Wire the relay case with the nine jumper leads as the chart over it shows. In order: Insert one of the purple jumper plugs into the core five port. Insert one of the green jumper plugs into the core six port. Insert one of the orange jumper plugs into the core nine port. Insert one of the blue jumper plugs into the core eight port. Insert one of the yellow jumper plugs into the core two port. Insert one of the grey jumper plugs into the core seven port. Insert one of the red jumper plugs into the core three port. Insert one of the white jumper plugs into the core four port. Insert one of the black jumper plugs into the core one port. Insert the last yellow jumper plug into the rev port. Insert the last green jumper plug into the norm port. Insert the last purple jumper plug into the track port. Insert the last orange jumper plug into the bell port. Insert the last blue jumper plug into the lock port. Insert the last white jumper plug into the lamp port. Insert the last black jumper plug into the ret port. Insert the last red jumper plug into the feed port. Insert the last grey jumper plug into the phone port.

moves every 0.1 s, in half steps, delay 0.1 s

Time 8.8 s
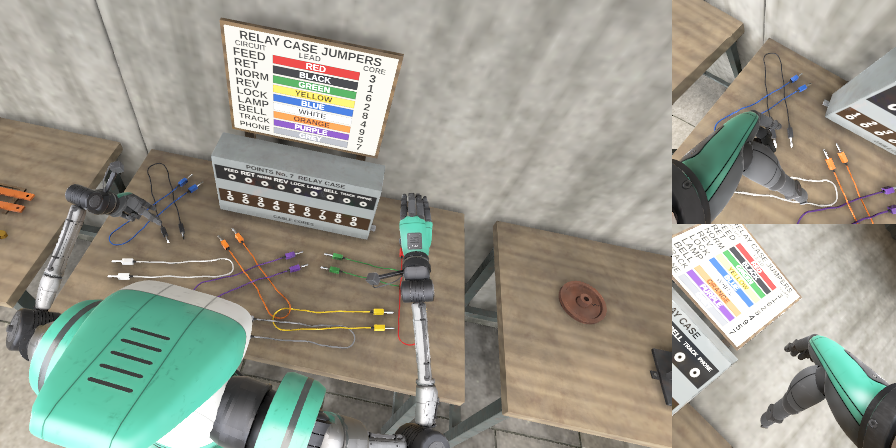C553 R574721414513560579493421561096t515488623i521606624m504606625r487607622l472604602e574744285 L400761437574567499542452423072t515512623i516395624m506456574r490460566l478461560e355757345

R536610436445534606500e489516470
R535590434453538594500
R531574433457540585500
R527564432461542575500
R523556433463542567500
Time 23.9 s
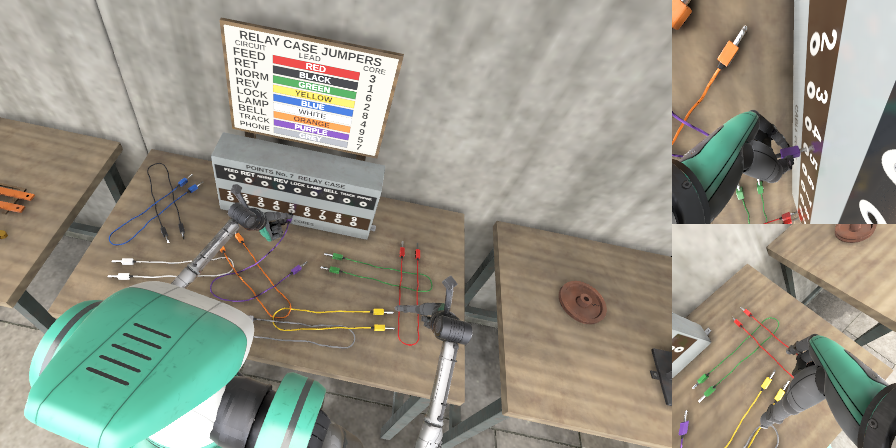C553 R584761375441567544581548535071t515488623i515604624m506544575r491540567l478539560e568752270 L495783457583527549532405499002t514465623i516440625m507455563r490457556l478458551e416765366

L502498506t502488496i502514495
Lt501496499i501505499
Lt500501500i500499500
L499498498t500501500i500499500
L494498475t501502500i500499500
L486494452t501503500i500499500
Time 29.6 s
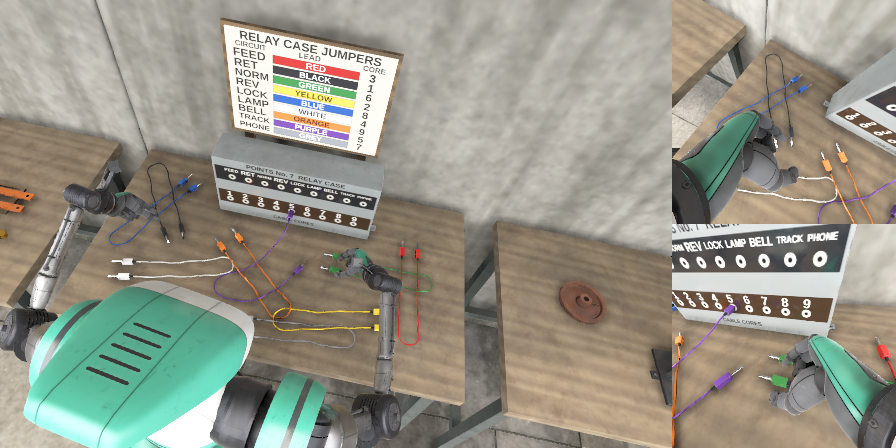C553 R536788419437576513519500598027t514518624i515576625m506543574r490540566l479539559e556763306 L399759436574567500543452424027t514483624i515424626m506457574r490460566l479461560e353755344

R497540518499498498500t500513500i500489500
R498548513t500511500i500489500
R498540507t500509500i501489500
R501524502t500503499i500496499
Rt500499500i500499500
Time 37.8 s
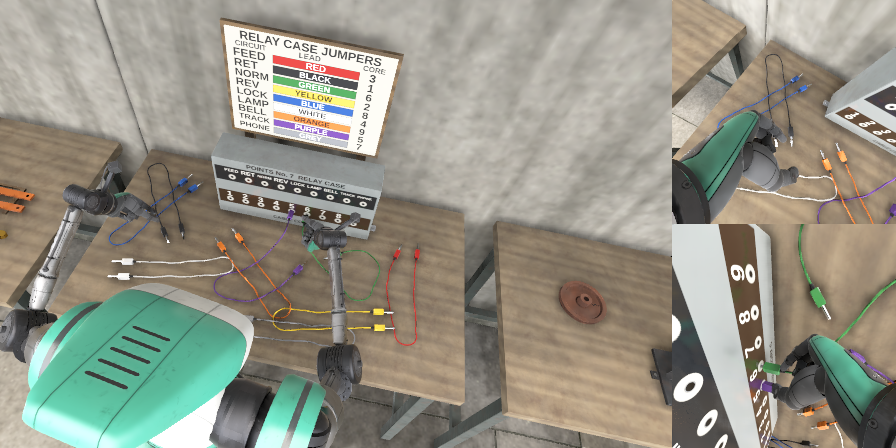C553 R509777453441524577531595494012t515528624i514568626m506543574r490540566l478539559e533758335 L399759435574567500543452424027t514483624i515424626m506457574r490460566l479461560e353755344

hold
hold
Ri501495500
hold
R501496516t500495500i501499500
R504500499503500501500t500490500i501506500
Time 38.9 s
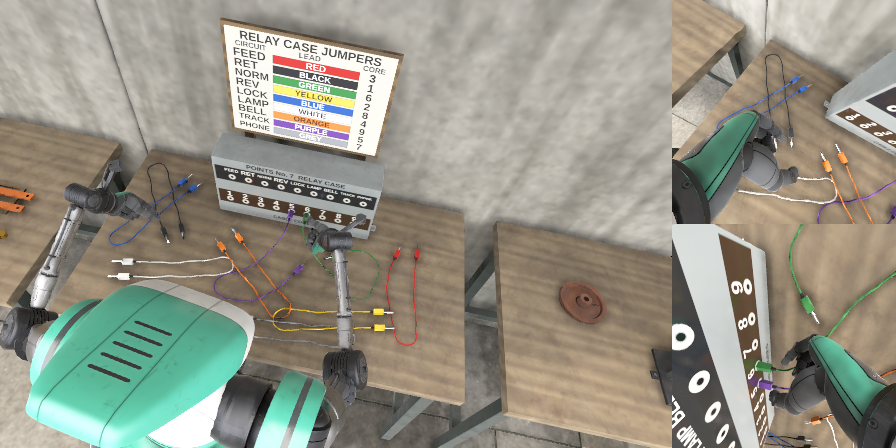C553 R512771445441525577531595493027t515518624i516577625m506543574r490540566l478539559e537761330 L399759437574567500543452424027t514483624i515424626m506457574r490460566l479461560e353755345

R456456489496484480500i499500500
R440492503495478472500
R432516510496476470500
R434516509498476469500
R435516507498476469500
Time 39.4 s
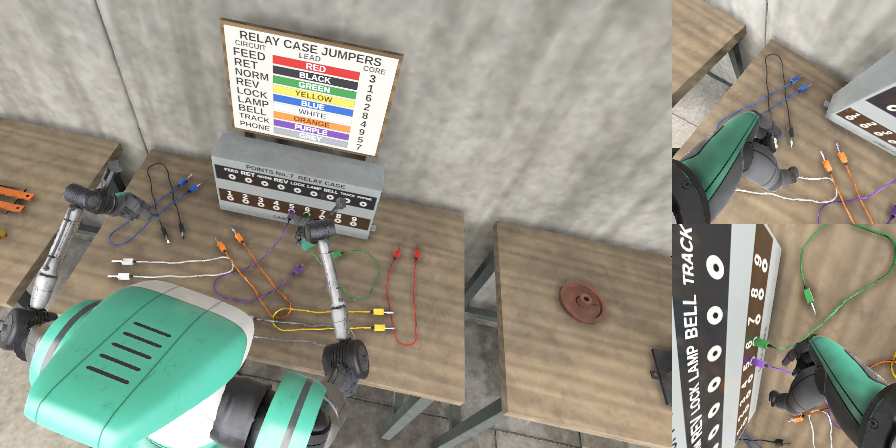C553 R499766443436540566551586497028t515517624i515577625m506543574r490540566l478539559e537756334 L399759436574567500543452424027t514483624i515424626m506457574r490460566l479461560e353755344

R433516507498476469500
R431518508501476470500
R431518508503478470500
R433518507505478469500
R435518507505476469500e468478525
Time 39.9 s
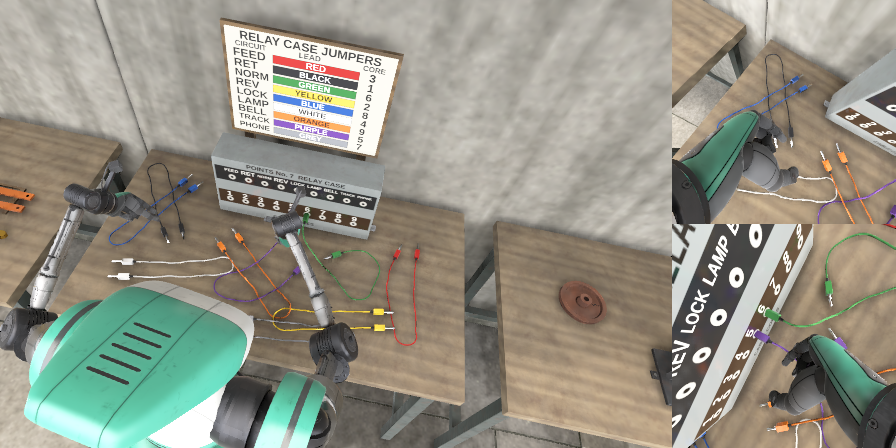C553 R480772444438559552573567512028t515517624i515577625m506543574r490540566l478539559e527751343 L399759436574567500543452424027t514483624i515424626m506457574r490460566l479461560e353755344

R435518507505476471500e468478523
R437516506507478470500e471474522
R439516505510478472500e476470523
R441512507511478471500e478468522
R446514503511478471500e482468521
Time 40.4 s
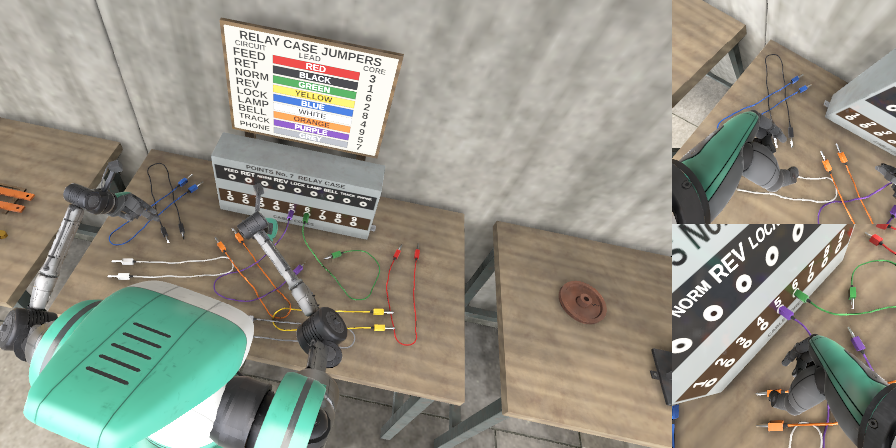C553 R466777446445570545583547530028t515517624i515577625m506543574r490540566l478539559e522746348 L399759436574567500543452424027t514483624i515424626m506457574r490460566l479461560e353755344

R450512502514478472500e483470518
R458508501517478473500e488472515
R466506501518480473500e491474511
R478504497520482472500e501476510
R485506494521484474500e506486504
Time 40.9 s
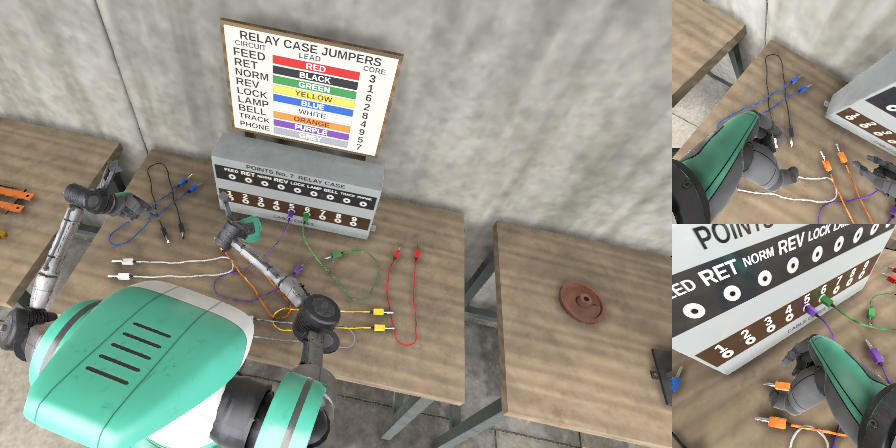C553 R456780446455577546584520550028t515517624i515577625m506543574r490540566l478539559e517738352 L399759436574567500543452424027t514483624i515424626m506457574r490460566l479461560e353755344

R494520494518486479500
R497534497514488485500
R497536497508494491500e495524491
R497526499e493520492
R500514500502500499500
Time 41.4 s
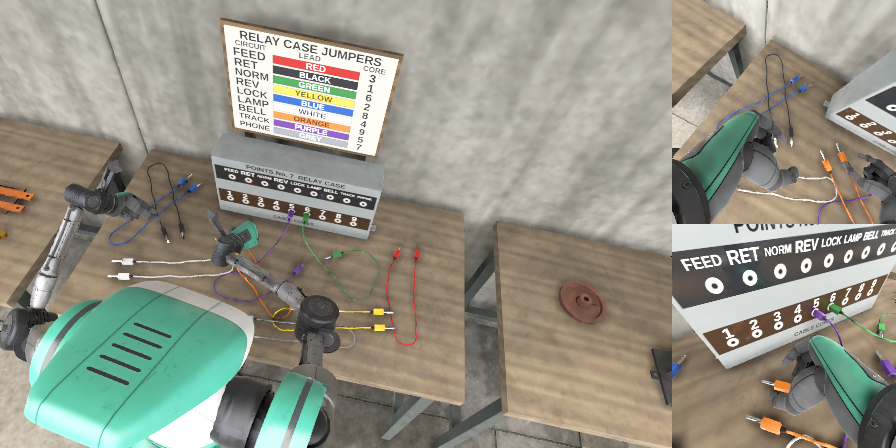C553 R454786445461577551580501559028t515517624i515577625m506543574r490540566l478539559e518739352 L399759436574567500543452424027t514483624i515424626m506457574r490460566l479461560e353755344

hold
hold
hold
hold
R506524500500498500500t500505500i500494500
R511546501t500511500i500489500
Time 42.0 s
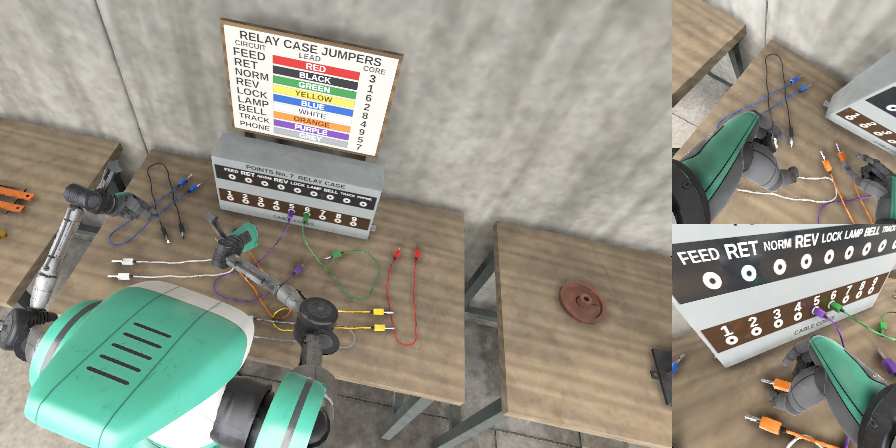C553 R454787446461576552580500559028t515517624i515577625m506543574r490540566l478539559e517740351 L399759436574567500543452424027t514483624i515424626m506457574r490460566l479461560e353755344

R511554501499498498500t500511500i500488500
R505542503t500510500i501488500
R500526500t500509500i500495500
Rt500503500i501495500
Rt500503500i500497500
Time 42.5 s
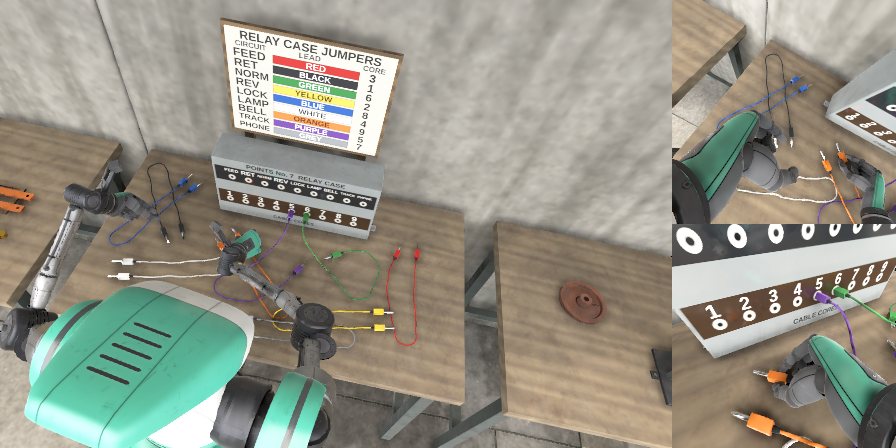C553 R456798446461577551580500561005t515532624i515562626m506543574r490540566l478539559e515744349 L399759436574567500543452424027t514483624i515424626m506457574r490460566l479461560e353755344

R502500499i500496499
Rt501510497i502490496m500500498r500500498l501500499
Rt502517494i503484494m500500497r500500497l501500497
Rt502520493i503483493m500500497
Ri503483493m500500497r500500497l501500497
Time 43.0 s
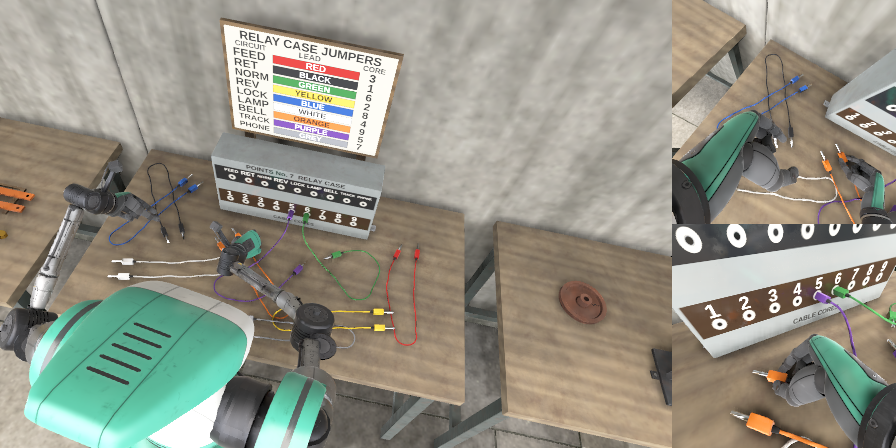C553 R456798446462577551580500560002t515534624i516559625m507543572r490540564l479539558e515745349 L399759436574567500543452424027t514483624i515424626m506457574r490460566l479461560e353755344

Ri503482493m500500497r500500497l501501497
Rm500500497
Rm500500497r500500497l500500498
Rm500500497l500500498
R500494500m500500497r500500497l500500498
R502472499499500503500e513484506
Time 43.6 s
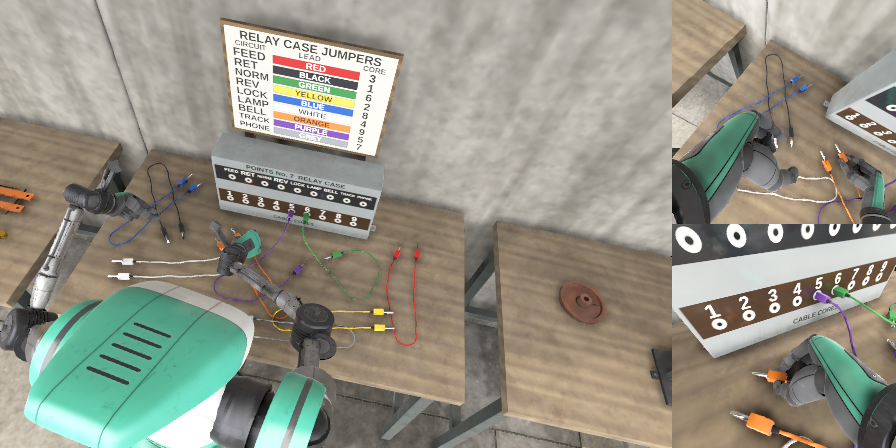C553 R456798446462577551580500560002t515534624i518559625m507544567r491540560l479539554e515745349 L399759436574567500543452424027t514483624i515424626m506457574r490460566l479461560e353755344

R508444499497502503500m500500497r499501498l500501499
R527424498494508508500
R546420493489512516500
R565422491487516523500t503518493m500501499r500501499l500501499e565476498
R573426491483520527500e565478493
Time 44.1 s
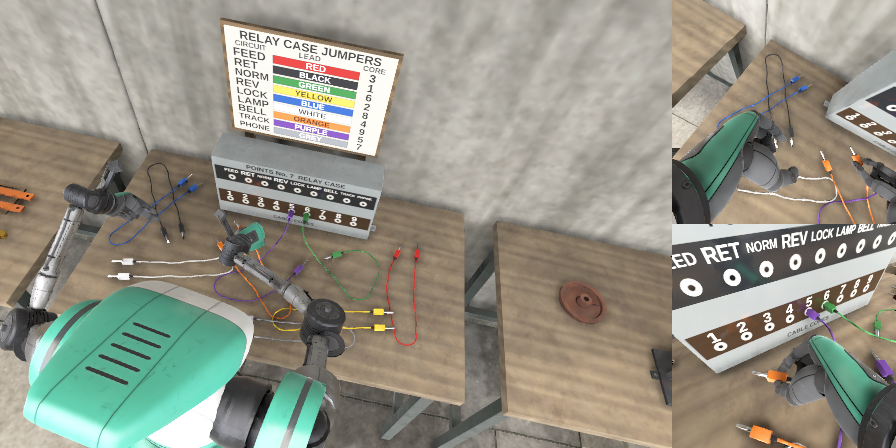C553 R461785445459577550582507556002t515534624i518559625m507544563r490541557l479541552e523740350 L399759436574567500543452424027t514483624i515424626m506457574r490460566l479461560e353755344

R577426490484522528500e562480490
R577428490484522528500r500501499e558484485
R577428490487522530500e556484484
R578432487487522530500e553486481
R578440487487520532500e549490477
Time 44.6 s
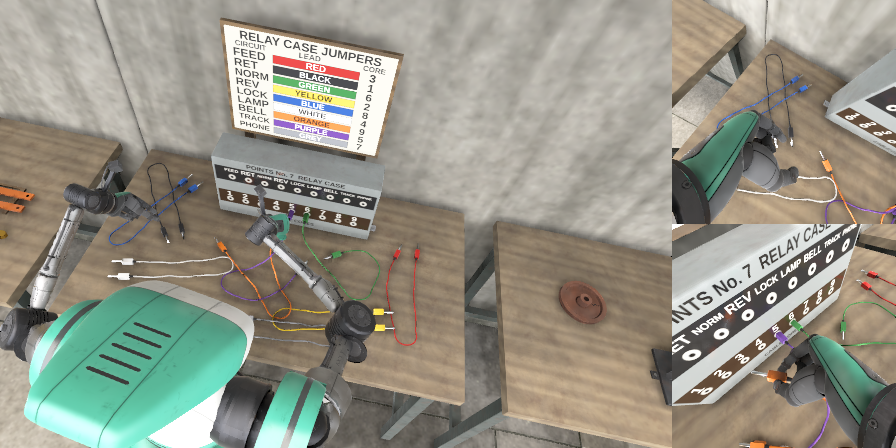C553 R479766442450572548586534538002t515535624i518559625m507545563r490542556l478541551e539735347 L399759436574567500543452424027t514483624i515424626m506457574r490460566l479461560e353755344

R578448489489520531500e546494474
R578464487489522531500e545502470
R580478486492522532500t504518494r500501500e544508469
R580492486494520532500
R582504486494520532500
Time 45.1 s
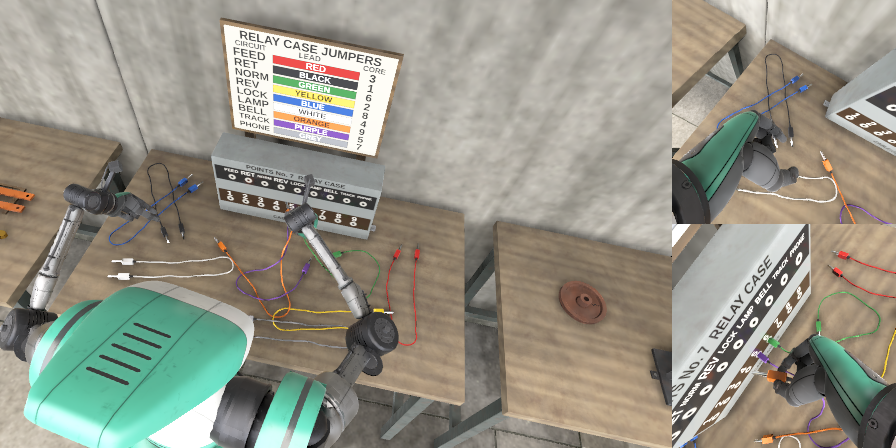C553 R501754439440560553577562516002t516535624i518559625m507545563r490543556l478541551e553735338 L399759436574567500543452424027t514483624i515424626m506457574r490460566l479461560e353755344

R582518486495520531500
R583532483496522533500
R583544483498522532500
R583552483500520532500e531528441
R583560483502520531500e529526440
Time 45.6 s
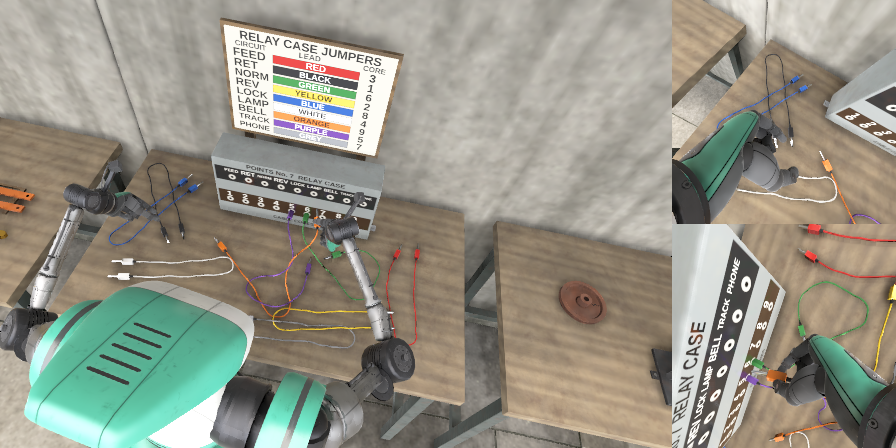C553 R519759436436546562560580502002t516534624i518559625m507545563r490543556l478541551e560741328 L399759436574567500543452424027t514483624i515424626m506457574r490460566l479461560e353755344

R584562485502522531500
R579564491502520531500
R573562497503518528500
R557558513502514520500
R538550527502508512500
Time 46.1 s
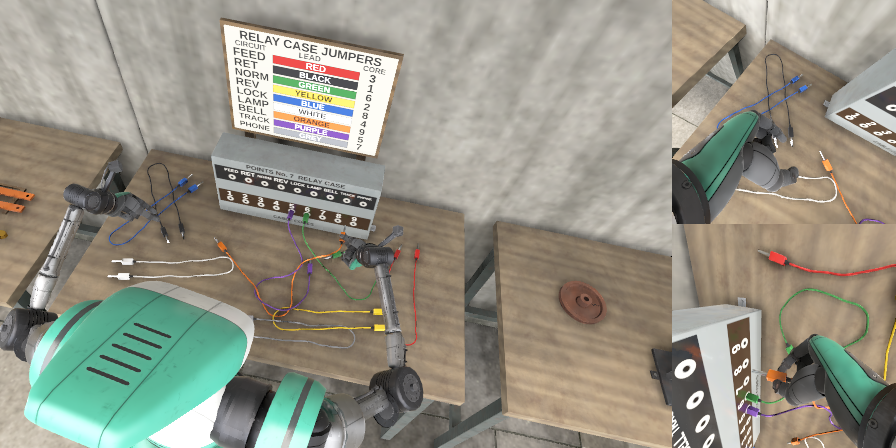C553 R540774434438527574535593495002t516534624i518559625m507545563r490543556l478541551e564748315 L399759436574567500543452424027t514483624i515424626m506457574r490460566l479461560e353755344

R518534530501504504500
R508520523
R502510512
hold
hold
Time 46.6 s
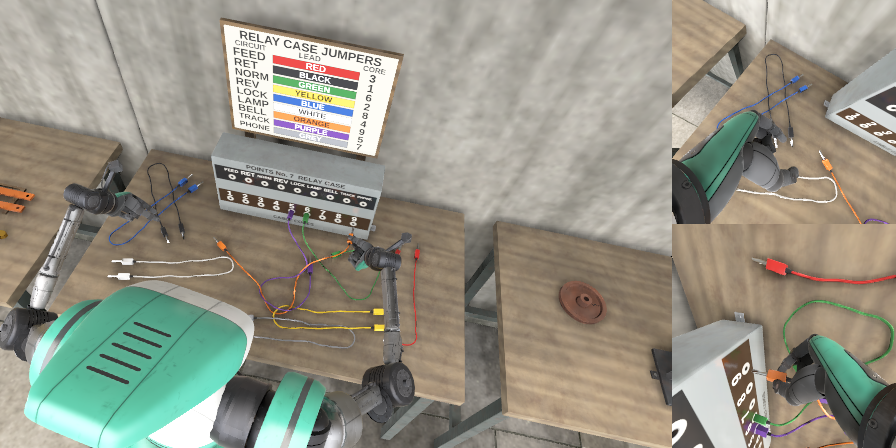C553 R545782440440523576530595495002t516534624i518559625m507545563r490543556l478541551e561750319 L399759436574567500543452424027t514483624i515424626m506457574r490460566l479461560e353755344

hold
hold
R499500504494496502500
R501498508491494503500
R503496516490492501500
R504498518492494501500
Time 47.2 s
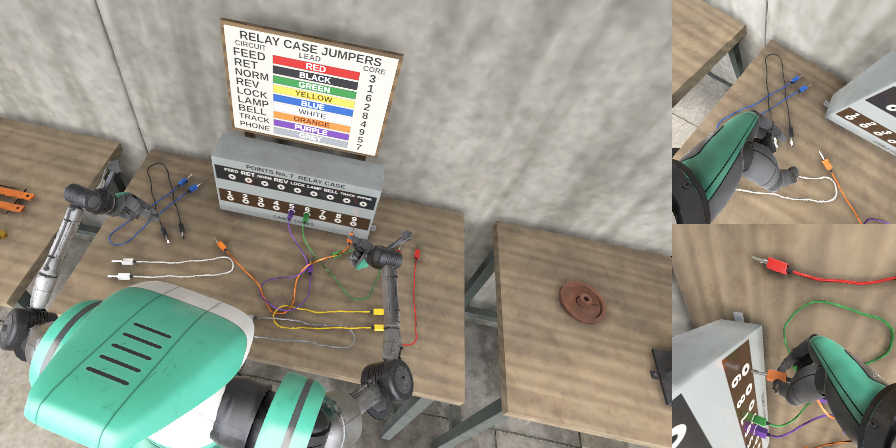C553 R545782440438525574529595492002t516534624i518559625m507545563r490543556l478541551e560749322 L399759436574567500543452424027t514483624i515424626m506457574r490460566l479461560e353755344

R504498524
R505500528498498501500
R506498530
R504498526
R503498516
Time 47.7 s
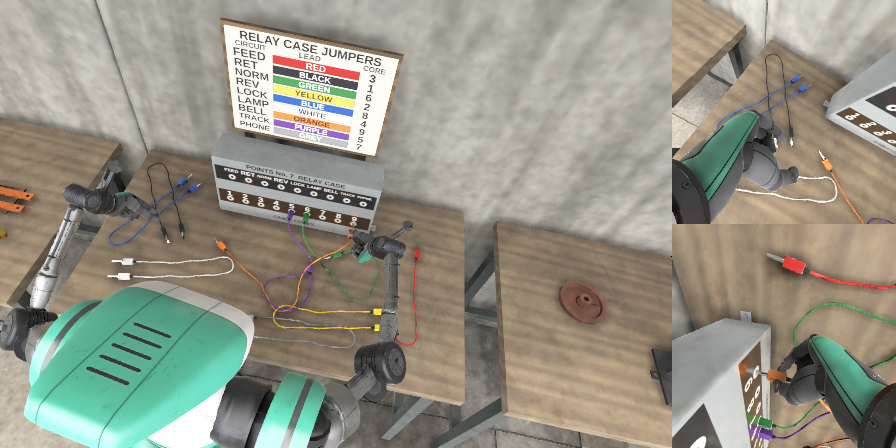C553 R546782446435528571529595490002t516535624i518559625m507545563r490543556l478541551e555745331 L399759436574567500543452424027t514483624i515424626m506457574r490460566l479461560e353755344

R501498508t504518493i501483493
hold
hold
hold
R501500504t504514496i502487496
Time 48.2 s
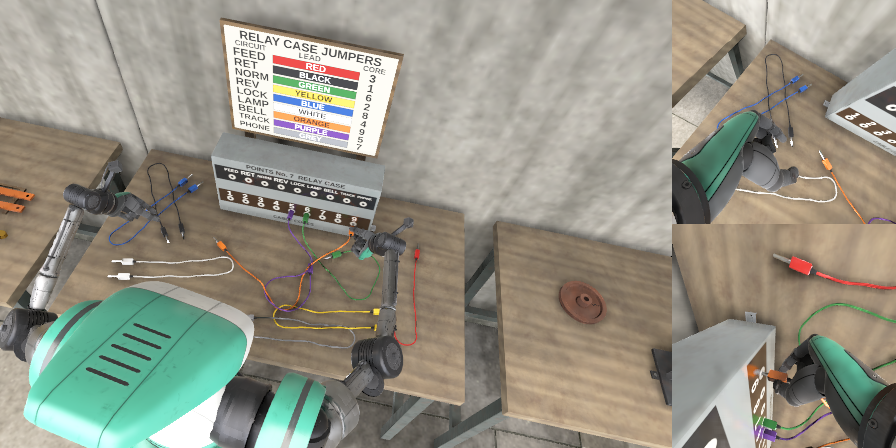C553 R547782448435528571529595490002t516535624i516559625m507545563r490543556l478541551e554744333 L399759436574567500543452424027t514483624i515424626m506457574r490460566l479461560e353755344

R500500506t501505499i500496499
R499500504t500499500i500501500
R499500496t500498500
R502496474t501498500i500501500
R502492455t501498500i500502500
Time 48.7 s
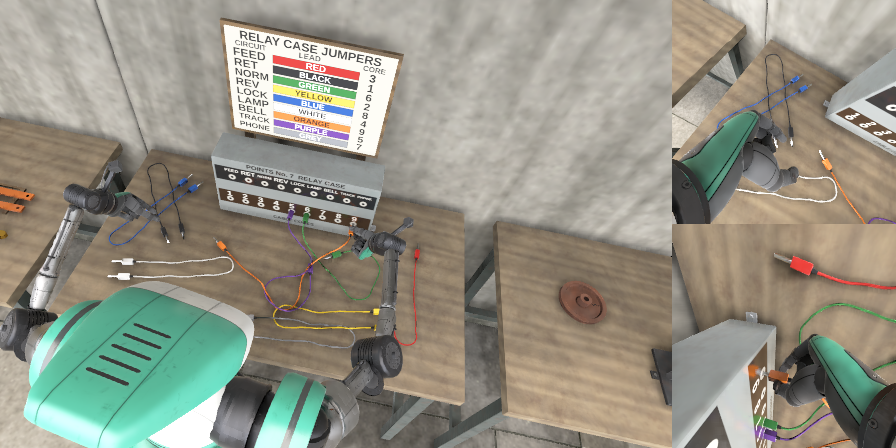C553 R547782449435528571529595490005t515533624i516561625m507545563r490543556l478541551e554744333 L399759436574567500543452424027t514483624i515424626m506457574r490460566l479461560e353755344

R501482464t500497500
R496476487m500500501
R496480508i500502500m500500502r500500503l501498502
R497490518t500499500m500499507r500499504l500498505
R501496521t500499500m500499505r500498507l500499504
